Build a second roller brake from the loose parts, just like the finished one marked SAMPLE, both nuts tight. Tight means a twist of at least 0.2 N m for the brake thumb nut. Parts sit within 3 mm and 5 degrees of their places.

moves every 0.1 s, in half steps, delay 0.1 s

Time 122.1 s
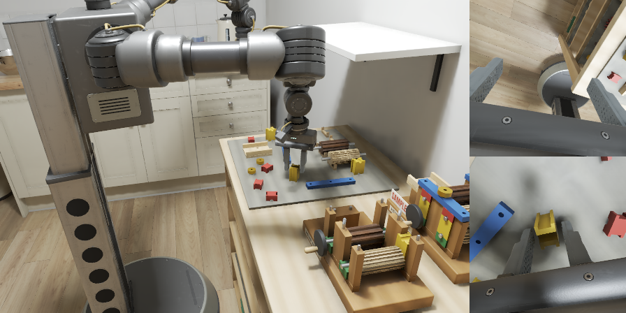C527 R538636481499600500409499540037e530539427 L505593609500600500531500405110e450504628

hold
hold
R500502500
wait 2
R500482496
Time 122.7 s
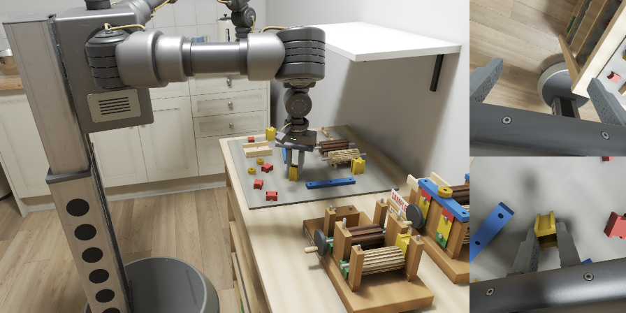C527 R538636481500600500408500540023e530539427 L505593609500600500531500405110e450504628

R499462488500498500500
R497446456501492498500
R491444420500486500500
R489446392500482500500
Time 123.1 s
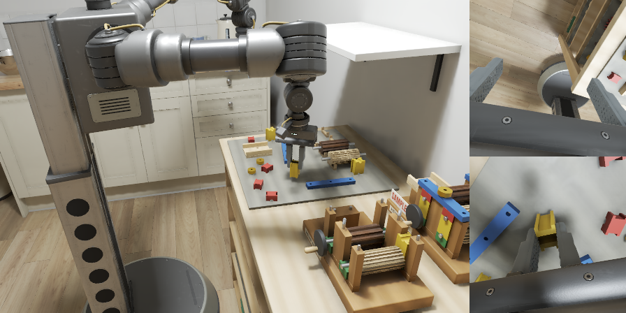C527 R538629475500600500407500537023e528533418 L505593609500600500531500405110e450504628

R492446382499482502500e466456385
R496446377499482502500e456450386
R498444378497480501500e449446392
R500446379497480501500e442454397
